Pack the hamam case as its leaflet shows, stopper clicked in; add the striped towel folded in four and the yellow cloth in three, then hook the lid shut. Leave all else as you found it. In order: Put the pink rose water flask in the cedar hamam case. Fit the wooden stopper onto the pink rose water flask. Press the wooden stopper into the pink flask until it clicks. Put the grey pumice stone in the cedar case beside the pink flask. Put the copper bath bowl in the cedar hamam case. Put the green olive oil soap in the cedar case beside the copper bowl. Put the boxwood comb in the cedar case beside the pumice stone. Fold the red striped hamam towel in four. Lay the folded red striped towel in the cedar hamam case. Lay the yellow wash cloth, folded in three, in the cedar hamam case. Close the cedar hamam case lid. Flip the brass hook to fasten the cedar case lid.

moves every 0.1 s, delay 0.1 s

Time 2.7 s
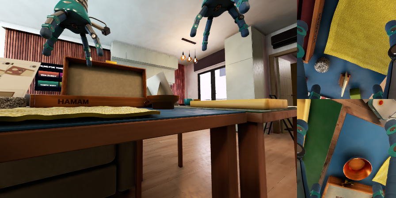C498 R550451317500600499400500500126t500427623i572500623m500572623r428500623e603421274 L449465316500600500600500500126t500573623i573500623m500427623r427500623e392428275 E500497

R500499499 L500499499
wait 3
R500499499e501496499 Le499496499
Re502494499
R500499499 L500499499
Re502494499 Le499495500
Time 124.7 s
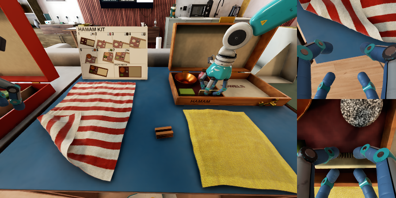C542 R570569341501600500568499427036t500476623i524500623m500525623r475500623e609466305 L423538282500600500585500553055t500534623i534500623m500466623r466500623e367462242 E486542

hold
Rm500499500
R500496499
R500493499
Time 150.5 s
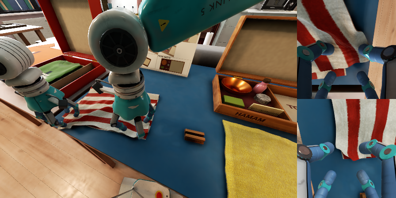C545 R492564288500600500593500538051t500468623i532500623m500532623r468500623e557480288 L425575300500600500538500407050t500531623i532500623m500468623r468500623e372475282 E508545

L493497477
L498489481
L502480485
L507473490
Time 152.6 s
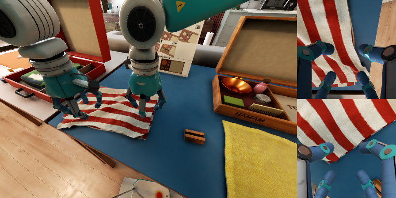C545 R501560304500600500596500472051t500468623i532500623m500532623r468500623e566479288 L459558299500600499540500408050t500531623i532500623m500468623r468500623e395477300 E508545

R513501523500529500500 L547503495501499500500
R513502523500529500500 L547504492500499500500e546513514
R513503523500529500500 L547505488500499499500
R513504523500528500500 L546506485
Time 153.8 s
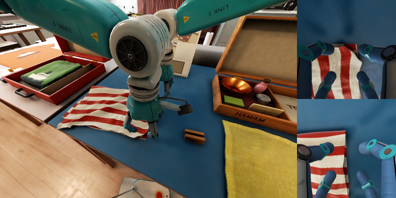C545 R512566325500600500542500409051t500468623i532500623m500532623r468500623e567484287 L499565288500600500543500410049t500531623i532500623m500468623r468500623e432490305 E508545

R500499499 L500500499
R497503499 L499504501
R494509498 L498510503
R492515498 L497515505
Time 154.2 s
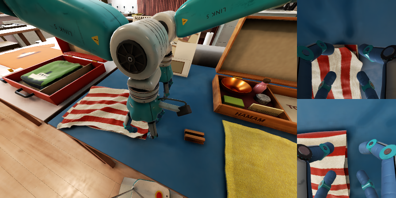C545 R511568324500600500542500409051t500468623i532500623m500532623r468500623e566486287 L498568289500600500543500410049t500531623i532500623m500468623r468500623e432491305 E508545

R491518498 L498519505
R494518498 L499518503
R497515499 L499515501
R499512499 L500511500
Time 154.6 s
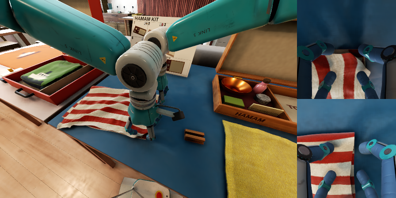C545 R508576324500600500542500409051t500468623i532500623m500532623r468500623e560491285 L498576291500600500543500410049t500531623i532500623m500468623r468500623e432496304 E508545

R500509499 L499509499
R501505499 L499506499
Rr500500501
hold
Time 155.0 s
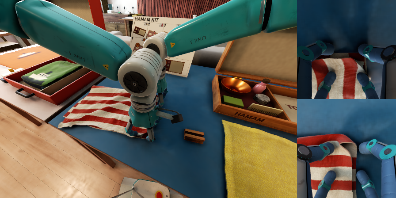C545 R508577325499600500543501410050t500468623i532500623m500532623r468500623e560492285 L498577291499600500543501410050t500531623i532500623m500468623r468500622e433497304 E508545

hold
R500504499t500505500i495500500m500495500r504500501 L499504500t500495500i495500500m500504501r504500501
R500503498 L499504501
R500503498t500505500i495500500m500495500r504500500 Lt500495500i495500500
R500503498t500505500i495500500m500495500r505500500 L500504501t500495500i495500500m500505500r504500501
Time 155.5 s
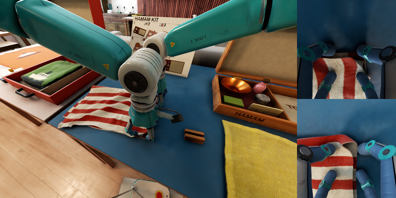C545 R507577324499600500543501410043t500472623i528500623m500528623r470500623e560492285 L498577292499600500543501410044t500527623i528500623m500470623r470500622e433496304 E508545

Rt500505500i495500500m500495500 L500504501t500495500i495500500m500505500
R501503498t500505500i495500500m500495500 L500504501t500495500i495500500r504500501
R501503497t500505500i495500500m500495500r504500500 L500504502t500495500i494500500m500505500
R501503497t500505500i495500500m500495500r504500500 Lt500495500i494500500r504500501
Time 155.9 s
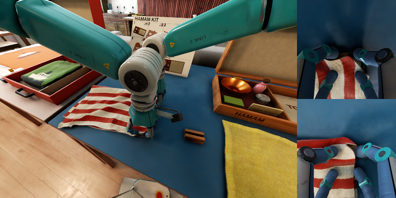C545 R507577324499600501542501409034t500476623i523500623m500523623r473500623e560492285 L498577292499600500543501410035t500521623i523500623m500473623r473500622e433496304 E508545

Rt500505500i495500500m500495500r504500500 L499504502t500495500i494500500m500504500r498500501
R500503497t500499500i495500500m500494500r504500501 Lt500495500i494500499m500504500
Rt500499500i495500500m500494500r504500501 L499504502500500499500t500495499i493500499m500504500
R499503497i494500500m500493499r505500500 L498504502t500495500m500504501
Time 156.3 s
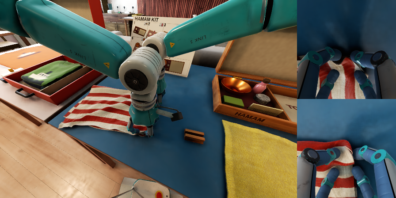C545 R507577323499600501542501409028t500478623i518500624m500519624r476500623e560492285 L498577293500600500543500410026t500516623i518500624m500476623r474500622e432496304 E508545

Ri494500500m500493499r505500500 L498504502t500495500i494500500m500504501
R499504498i493500499m500493499r505500500 L498504502t500495500i493500499m500505500
R499504497i493500499m500493499r505500500 L498505502t500494500i493500499m500505500
Ri493500499m500493499r500500499 L498505502t500494499i493500499m500505500
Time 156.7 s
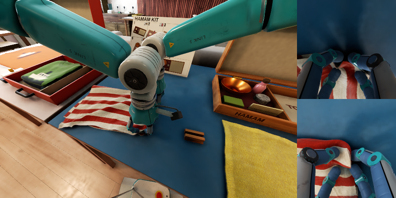C545 R506577323499600500542501409024t500477623i514500624m500514624r479500623e559492285 L498577293500600500543500410018t500511624i513500624m500480623r473500623e432496304 E508545

Ri493500499m500493499r499500500 Lt500493499i493500499m500505500
R501503498i493500499m500493499 L498504501t500494500i494500500m500506500
R500500498i494500500m500494500 L498502501t500494500i495500500m500500499
R500497498i493500501m500493500 L498499500t500493499i493500501
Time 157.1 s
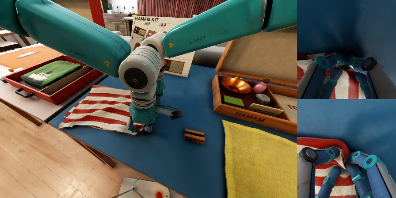C545 R506577323499600501542501409018t500477623i508500624m500509624r479500623e560492285 L498577294500600500543500410009t500505624i508500624m500483624r472500623e432496304 E508545

R500491499i492500501m500492501 L498492500i492500501m500499499
R500484499i491500499m500491500 L499485499i490500499r501500500
R500477499t500514494i475500483m500477483r519500491 L500478499t500482488i475500481m500519490r521500491
R500475499t500527485i458500462m500462461r535500476 L500475499t500470475i460500459m500535475r537500477
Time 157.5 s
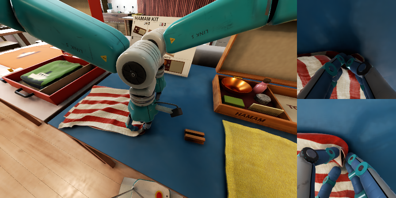C545 R506573322500600500543500410015t500478623i506500628m500506628r480500623e562488286 L498573293500600500543500409008t500504626i507500628m500483622r473500623e431492305 E508545

R500480500t500532476i450500442m500455441r540500463 L500480500t500464464i454500440m500539463r542500466
R500487500t500521484i448500444m500450446r529500473 L499487500t500467467i453500444m500531470r526500479
R500493499t500491507i496500499m500493499r490500508 L500493499t500468468i454500445r523500482
Rt500491508m500492499r491500509 Li453500445
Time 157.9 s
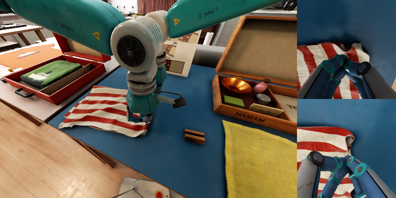C545 R506565322500600500543500410000t500494616i502500626m500506627r495500615e564484287 L498566294500600500542500409000t500500623i506500626m500493618r492500615e430489306 E508545

Rt500494506i499500498m500494497r493500507 Lt500472469i456500445r523500481
Rt500500502i500500497m500494495r499500503 Lt500473472i458500450m500529473r521500483
Rt500504501i500500497r504500501 Lt500478479i463500462m500523482r514500490
Rt500505500r505500500 Lt500483485i469500473m500515489r507500496
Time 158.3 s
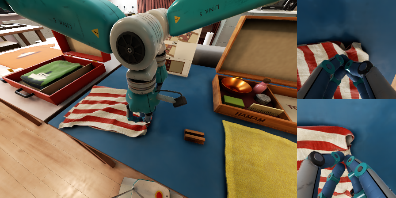C545 R506565322500600500543500410007t500488623i504500625m500508627r489500623e564484287 L498565294500600500543500409000t500500622i506500625m500494617r492500615e430489306 E508545

Rt500506500m500495497r506500500 Lt500489491i478500483m500507496r499500501
Rt500495500i511500499m500507497r494500500 Lt500516500i512500499m500488506r491500508
R500498500t500486499i520500499m500516497r485500499 Lt500522500i521500500m500480506r483500508
Rt500480499i526500499m500523498r477500499 L499498498t500530501i527500500m500473505r477500505
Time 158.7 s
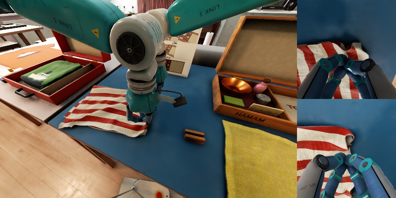C545 R506565322500600500543500410010t500488624i508500623m500511625r490500624e564484287 L498565294500600500543500409004t500507621i510500624m500490620r487500620e430489306 E508545

R499499500t500483499i520500500m500519499 Lm500481502r483500502
R499499501 L499499498t500511500i511500499r490500500
Rt500496500 L499499498t500503500m500496500
L499499498i500500499m500499500r499500500
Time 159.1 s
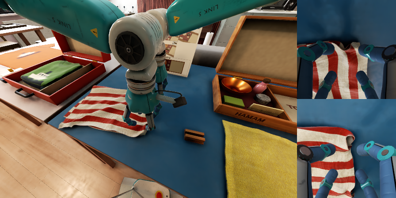C545 R506565323500600500542500409049t500469623i530500623m500531623r470500623e563484287 L497565293500600500543500409051t500532622i533500624m500468623r468500623e430489306 E508545

R499499500 L499499498
L499499497
Lt500499501m500501500
R500498500
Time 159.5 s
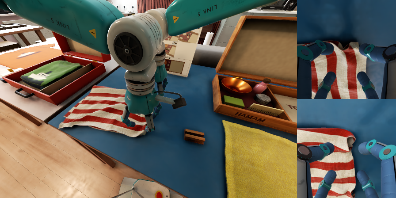C545 R506565323500600500543500409051t500468623i532500623m500532623r469500623e563484287 L497565292500600500542500409052t500533622i533500623m500467623r467500623e430489306 E508545

Li499500500r501500500
hold
hold
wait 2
R499504500 L499504499
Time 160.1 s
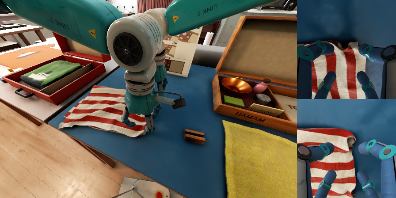C545 R506565323500600500543500410051t500468623i532500623m500532623r469500623e563484287 L497565292500600500543500409050t500532623i532500623m500468623r468500623e430489306 E508545

R498511500 L498510499
R498517500 L498516499
R498519500 L499519500
R498517499 L499518500
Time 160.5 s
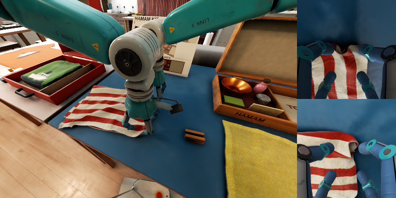C545 R505572324500600500543500410051t500468623i532500623m500532623r469500623e559489285 L496572293500600500543500410050t500532623i532500623m500468623r468500623e430493305 E508545

R499514499 L500515499
R500511500 L500511499
R500509499 L499509499
R500505499 L500505499
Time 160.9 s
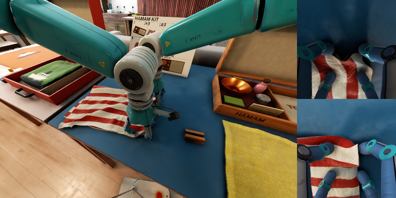C545 R505577324499600500542500409050t500468623i532500623m500532623r469500623e557493284 L496577293500600500543500410050t500532623i532500623m500468623r469500622e431496304 E508545

R501504499500500499500
Rr499500501
Lr500500502
Rt500504500i496500500m500496500r502500501 Lt500496500i495500500m500504501r502500502
Ri495500500r503500501 L499504500t500495500r503500501
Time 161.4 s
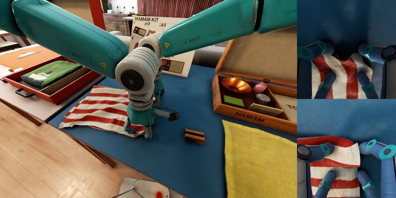C545 R505577324499600500543501410049t500469623i531500623m500532623r469500622e557493284 L496577293499600501543501410049t500531623i531500623m500468623r469500622e431496304 E508545

R500504499t500505500m500496500r504500501 Lt500495500i494500500m500505500r504500501
Rt500504500i495500500m500496500 L500504501t500495500i494500500m500505500
R501504498t500504500i495500500m500496500r504500500 Lt500495500i494500500m500505500r504500501
Rt500504500i495500500m500495500 Lt500495500i494500500m500505500r504500501
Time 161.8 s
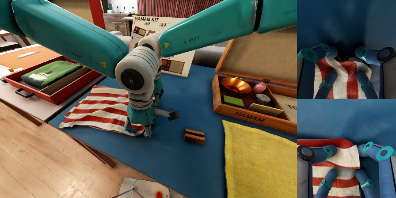C545 R504577324499600500543501410040t500474623i525500623m500527623r472500623e557493284 L496577293499600500543501410039t500524623i524500624m500472623r471500623e431496304 E508545

R502504498t500504500i495500500m500495500r504500500 L500504501t500495500i494500500m500505500r499500501
R501504498t500504500i495500500m500495500r504500501 Lt500495500i494500500m500505500
R501504498t500504500i495500500m500495500 L500504501t500495500i494500499m500505500
R501504498t500504500i495500500m500495500r504500500 Lt500495500i493500499m500505500
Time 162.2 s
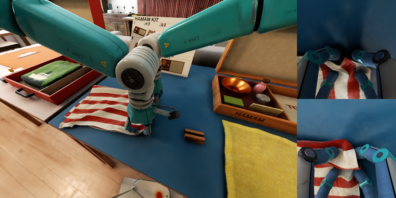C545 R504577323499600500542501409034t500477623i520500623m500524623r474500623e557493284 L496577294499600500543501410030t500518623i519500624m500475623r472500623e431496304 E508545

R501505498t500505500i495500500m500494500r499500500 L499504501t500495500i494500500m500505500
Ri494500499m500494499 L499504501t500495500i494500500m500499500
R501505497t500499500i494500499m500494499 Lt500495500i494500500m500499500
Rt500499500i494500500m500494500 L499504501t500494499i494500499
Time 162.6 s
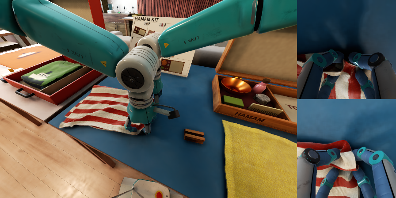C545 R504577323500600501542501409027t500480623i515500623m500520623r474500622e557493284 L496577294500600500543500410023t500512624i512500624m500476623r472500622e431496304 E508545

Ri495500500m500495500 L499504502t500494500i494500500
R500504497i494500500m500495500r498500501 L499504502t500494500i493500500
Ri494500500m500494500 L499504502t500494500
Ri493500499m500494499 Lt500494499i492500501
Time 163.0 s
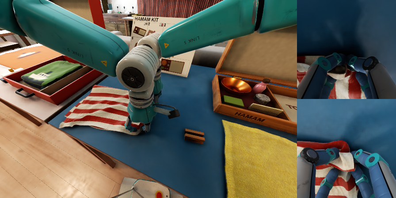C545 R504577323500600501542501409024t500479623i511500624m500516624r473500623e557492284 L497577295500600500543500410017t500506624i507500624m500476623r470500623e431496304 E508545

Ri493500499m500493499 L498504501t500493499i492500500
R499502497i493500499m500493499 L497502501t500491496i485500495m500509498r509500498
R499498497i492500500m500493499 L497499501t500477483i468500475m500529485r529500486
R499492498i491500501m500493499 L497493501t500466470i452500453m500541469r542500471
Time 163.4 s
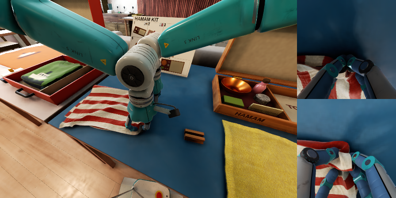C545 R504577322500600500543500410021t500478623i507500625m500512625r472500623e557492284 L497576295500600500542500409008t500505625i504500627m500484620r480500620e430495304 E508545

R499484499i491500500m500492499 L499485500t500464465i448500443m500537467r537500470
R500477500t500513494i476500484m500478486r519500492 L500478498t500467468m500533470r528500478
R501474500t500526485i459500463m500462467r536500479 L500475499i448500442m500532471r527500479
R500480500t500531476i451500442m500455448r543500465 L500480499
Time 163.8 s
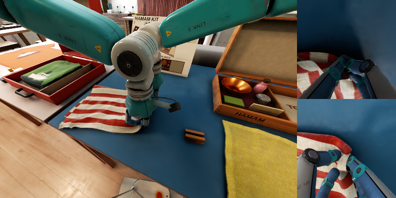C545 R504569322500600500543500410009t500488619i503500626m500511625r486500617e560487286 L496569295500600500543500410001t500503623i504500627m500488619r488500616e429490305 E508545

R500486500t500525481i450500445m500455450r531500475 L500487499
R501492500i450500446r526500479 L500493497
Rm500456451
Ri450500444r527500477
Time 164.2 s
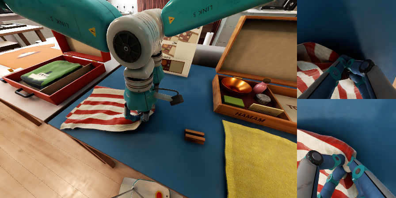C545 R504565321500600500543499410007t500490619i502500626m500510624r491500616e561484287 L496565295500600500543500410001t500503623i504500627m500488619r488500616e429488306 E508545

Rt500524481i450500443m500455450
hold
R501498502 L500498497
R500493502501501500500 L499494498
R499486503501502500500 L497487500500502500500
R499475505501503500500 L494475502500503500500
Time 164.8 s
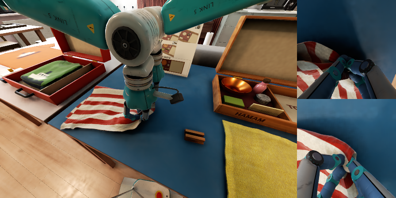C545 R503563322500600500542500409007t500490619i502500626m500510624r491500617e561483287 L496563295500600501542500409001t500503623i504500627m500488619r488500616e428486306 E508545

R498464506500505500500 L491464503499504500500
R497455507500506500500 L489456505499505500500
R498452507501506500500 L488452506500506500500
R503450507501508499500 L491450507500508501500
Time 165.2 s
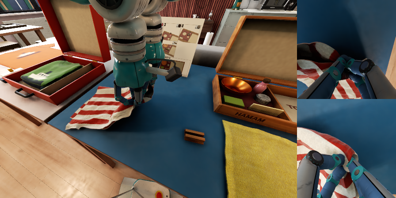C545 R502545324500600500535500407007t500490619i502500626m500510624r491500617e563473289 L491545299501600501535501406001t500503623i504500627m500488619r489500616e422475308 E508545

R508449506500510499500 L496450507500510501500
R517451505499513499500 L504452509502512501500
R526455503499516499500 L512455510503515501500
R534460501499518499500 L519460511504517501500
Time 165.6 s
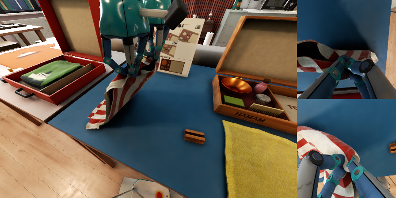C545 R508525326501600499518498402007t500489619i502500626m500510624r491500617e570461289 L493525303500600503518503402001t500503623i504500627m500488619r489500616e422462308 E508545

R539463500499519499500i450500442 L524463512504518501500
R540465499498519499500 L526465512504519501500
R540466499498519499500 L526466512505519501500
R541466498498519498500 L526466512505519501500
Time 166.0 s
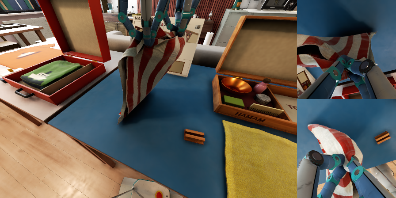C545 R525510325501600496491496400007t500489619i502500626m500510624r491500617e584451287 L503510309501600510490510401001t500503623i504500627m500488619r489500616e431453308 E508545

R541466498498519498500 L526466511505518501500
R541465498498520499500 L526466512505518501500
R541466498498520499500i451500443m500459452 L525466512505519501500
R541466498498519498500t500525480m500459453 L525466512505519501500
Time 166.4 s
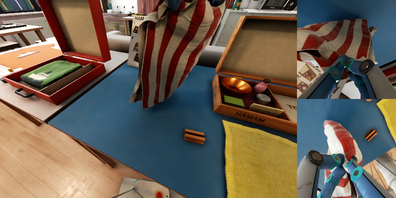C545 R542496324501600493463494407004t500489620i501500626m500507623r490500616e597443281 L515496314503599516463516408001t500503623i504500627m500488619r489500616e441446306 E508545

R541467498498519498500 L524467512505518501500
R540469499498518498500 L522469511505517501500
R535473499499516498500 L519473509504515501500
R527481499499512498500 L513479507503510500500
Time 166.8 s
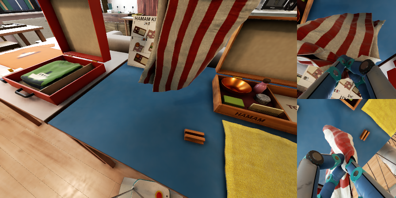C545 R557483324500600491441492419004t500489620i500500625m500507623r490500616e605438275 L526483319507597521441521422002t500503623i504500627m500488619r489500616e450440303 E508545

R519488499499508498500 L506486505502506500500m500533470
R512494500 L500493503i448500441
L497497501501500501500
hold
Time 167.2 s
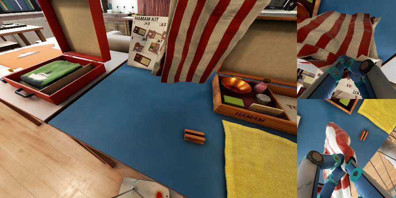C545 R561480323499599490437492423004t500489620i500500625m500506623r489500616e606436273 L529480320509597522437523426002t500503623i504500627m500487619r489500616e453439302 E508545

L495499500
hold
hold
hold
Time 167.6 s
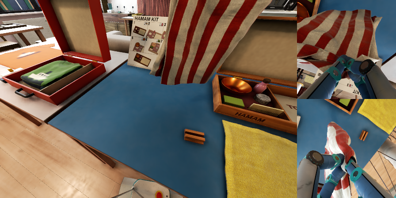C545 R561480323499599490437492423004t500489620i500500625m500506623r489500616e606436273 L529480320509597523436523426002t500503623i504500627m500487619r489500616e453439302 E508545

hold
hold
hold
hold
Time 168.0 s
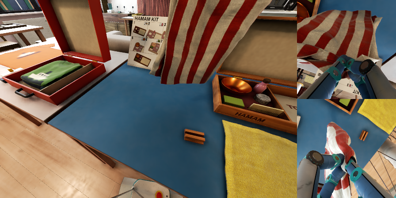C545 R561480323499599490437492423004t500489620i500500625m500506623r489500616e606436273 L529480320509597523436523426002t500503623i504500627m500487619r489500616e453439302 E508545

hold
hold
hold
B497500496
B491500487
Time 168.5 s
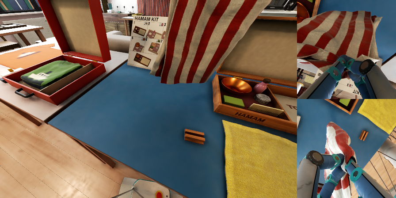C545 R561480323499599490437492423004t500489620i500500625m500506623r489500616e606436273 L529480320509597523436523426002t500503623i504500627m500487619r489500616e453439301 E508545

B483500473
R506499496 B475500460
L496497497 B468500448
L496498499 B462500436
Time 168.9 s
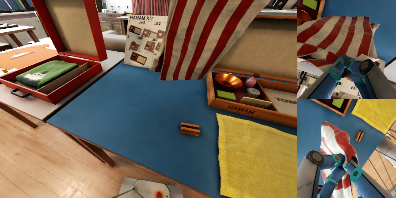C545 R561480323499599490437492423004t500489620i500500625m500506623r489500616e607436269 L529480320509597523436523426002t500503623i504500627m500487619r489500616e454439300 E508545

R506501500 L496499500 B457499425
R506500499 L496499499 B453499415
L496499500500500501500 B449498404
R506500499500502498500 B446497399
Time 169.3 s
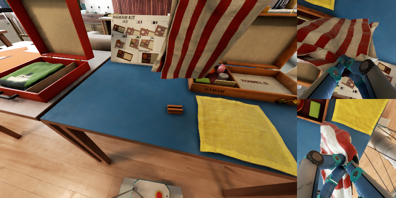C545 R561480323499599490437492423004t500489620i499500625m500506623r489500616e608436267 L529480320509597523436523426002t500503623i504500627m500487619r489500616e455439300 E508545

Ri453500444 L496499500 B446496397
R505501501 B446494396
B448493398
Lt500467468 B451491401
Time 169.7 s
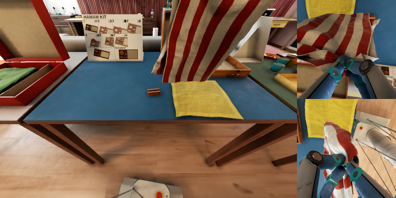C545 R561480323499599490436492424004t500489620i499500625m500506623r489500616e608436267 L529480320509597522436523427002t500503623i504500627m500487619r489500616e455439300 E508545

B456489408
B461487414
B468486420
B475485430
